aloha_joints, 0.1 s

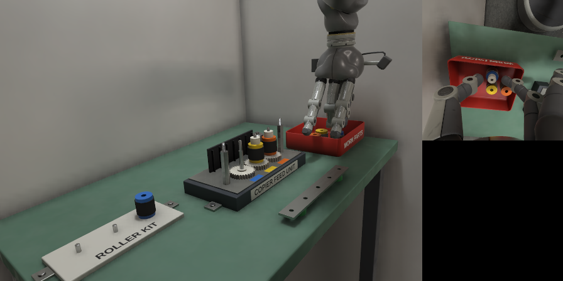R joints -3 64 -65 77 32 89 163, 615 -350 65, 0 0 -100, -29 96 0, 39, tips 0 -32 176, 30 123 159, 0 30 178, -30 122 159. Torso joints 686. Camera 180 319 276, 79 -54 -30, -58 -81 -9
[-0.048, 1.118, -1.141, 1.344, 0.559, 1.548, 2.845, 0.25, 0.000, -0.032, 0.176, 0.030, 0.123, 0.159, 0.000, 0.030, 0.178, -0.030, 0.122, 0.159, 0.686]

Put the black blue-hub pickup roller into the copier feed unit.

[-0.073, 1.044, -1.152, 1.343, 0.473, 1.597, 2.778, 0.25, 0.000, -0.032, 0.176, 0.030, 0.125, 0.157, 0.000, 0.029, 0.178, -0.030, 0.124, 0.157, 0.686]
